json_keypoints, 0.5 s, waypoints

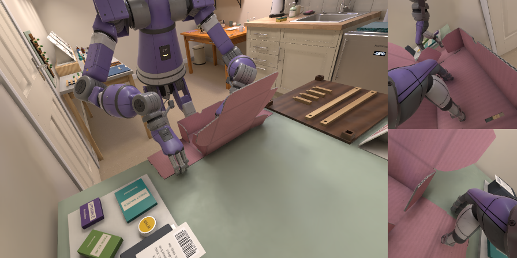R 520 -179 802, -7 -1 -100, 98 16 -7, 62, tips 15 9 125, 21 86 125, 4 85 125, -12 86 121. L 442 68 797, 1 -1 -100, -23 97 -1, 85, tips 14 1 126, 21 -95 127, 5 -102 125, -12 -101 121. Base. Camera 1016 -284 1261, -78 29 -56, 43 89 -14
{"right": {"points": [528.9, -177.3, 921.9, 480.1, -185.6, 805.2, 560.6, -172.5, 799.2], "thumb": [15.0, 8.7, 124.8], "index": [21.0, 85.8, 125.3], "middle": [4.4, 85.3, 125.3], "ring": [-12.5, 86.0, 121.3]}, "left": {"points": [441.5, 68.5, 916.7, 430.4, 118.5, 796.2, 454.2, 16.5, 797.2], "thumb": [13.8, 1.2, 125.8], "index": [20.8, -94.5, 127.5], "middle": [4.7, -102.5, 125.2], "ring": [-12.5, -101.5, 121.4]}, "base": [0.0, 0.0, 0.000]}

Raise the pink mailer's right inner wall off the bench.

{"right": {"points": [501.9, -183.0, 911.3, 453.0, -189.0, 794.4, 534.2, -179.0, 788.7], "thumb": [15.1, 8.6, 124.8], "index": [21.0, 85.6, 126.0], "middle": [4.4, 85.5, 125.3], "ring": [-12.4, 85.6, 121.2]}, "left": {"points": [441.7, 69.5, 910.2, 431.0, 112.6, 790.1, 451.8, 25.6, 790.4], "thumb": [15.0, -4.1, 126.8], "index": [20.4, -94.8, 127.5], "middle": [3.9, -101.0, 125.4], "ring": [-12.5, -101.6, 121.3]}, "base": [-0.1, 0.0, 0.000]}
